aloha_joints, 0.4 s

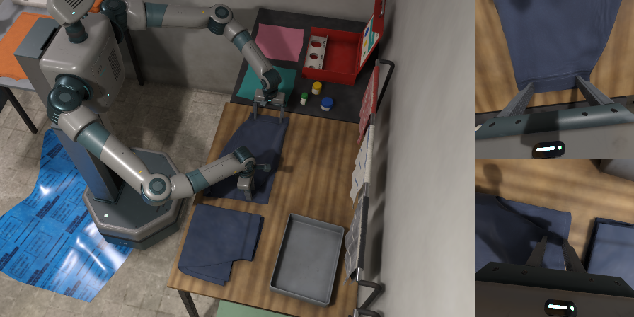R joints 65 27 -77 73 64 -81 45, 724 -196 819, 10 0 -99, 0 -100 0, 40. L joints 79 25 -104 65 89 -69 -49, 725 210 819, 0 -1 -100, -100 0 0, 108. Torso joints 764. Base. Camera 899 -1053 2436, -14 53 -84, 98 22 -2
[1.387, 0.444, -1.807, 1.140, 1.551, -1.209, -0.851, 0.85, 1.136, 0.475, -1.336, 1.280, 1.118, -1.410, 0.787, 0.31, 0.764, 0.000, 0.000, 0.000]

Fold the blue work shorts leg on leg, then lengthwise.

[1.385, 0.443, -1.808, 1.136, 1.551, -1.208, -0.852, 0.85, 1.134, 0.473, -1.336, 1.275, 1.116, -1.407, 0.785, 0.24, 0.764, 0.000, 0.000, 0.000]
